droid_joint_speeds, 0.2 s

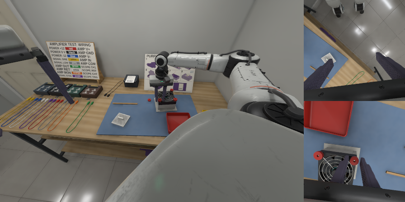R joints 85 77 -90 97 88 -85 62, 428 -453 109, 0 0 -100, 67 74 0, 34. L joints 125 11 -99 77 124 -96 66, 441 15 363, 0 0 -100, 0 100 0, 128. Torso joints 397. Base. Head -47 43. Camera 127 -60 551, 50 -53 -68, -73 -69 0

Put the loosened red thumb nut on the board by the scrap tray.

[0.17, -0.01, -0.19, 0.00, 0.03, 0.02, 2.11, 0.73, 0.00, 0.00, 0.00, 0.00, 0.00, 0.00, 0.00, 0.00, -0.002, 0.000, 0.000, 0.00, 0.00, 0.00]
